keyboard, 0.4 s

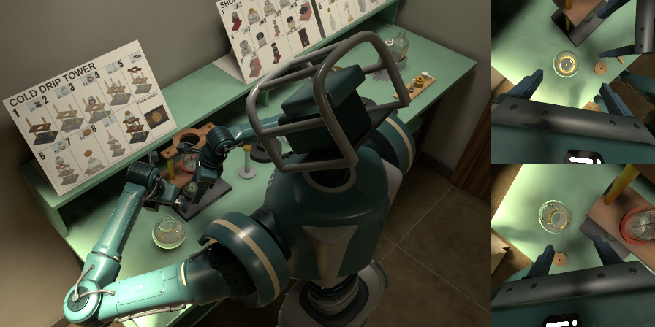R -147 1061 875, -38 92 -5, -9 1 100, 75. L -222 1005 772, 7 94 33, 98 0 -21, 108. Base. Camera 1244, 0 74 68, 100 0 0

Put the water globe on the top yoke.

R> a57 f27 s51 q7 L> a3 f37 s74 q4
